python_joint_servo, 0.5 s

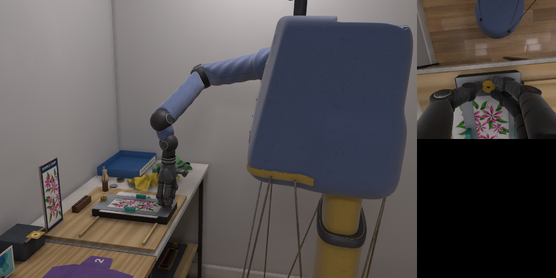R joints 78 36 -110 120 -71 -22 84, 547 -134 80, 1 1 -100, 4 100 1, 15, tips 0 -19 176, 15 19 178, -15 18 178. Torso joints 899. Base. Camera -32 1207 778, 28 -92 -27, -95 -30 2
arm.servo_j([1.368, 0.631, -1.916, 2.094, -1.236, -0.383, 1.473])
arm.gripper.move(0.015)
arm.move_thumb(0.000, -0.019, 0.176)
arm.move_index(0.015, 0.019, 0.178)
arm.move_middle(-0.015, 0.018, 0.178)
torso.move(0.899)
base.move(0.000, 0.000, 0.000)

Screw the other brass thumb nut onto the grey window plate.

arm.servo_j([1.364, 0.635, -1.914, 2.097, -1.238, -0.385, 2.315])
arm.gripper.move(0.001)
arm.move_thumb(0.000, -0.010, 0.172)
arm.move_index(0.015, 0.011, 0.175)
arm.move_middle(-0.015, 0.011, 0.176)
